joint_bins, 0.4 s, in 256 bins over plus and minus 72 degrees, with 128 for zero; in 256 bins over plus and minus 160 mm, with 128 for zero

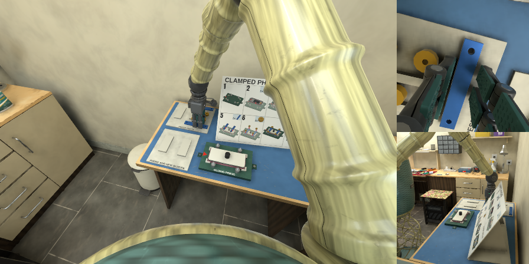R joints 131 -14 10 93 2 -37 124, 776 -2 31, -1 -1 -100, -95 31 1, 30. Torso joints 553. Base. Head 0 46. Camera 131 0 623, 70 0 -72, 0 -100 0

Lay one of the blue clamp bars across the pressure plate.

128 128 128 128 128 129 128 33 128 128 128 128 128 128
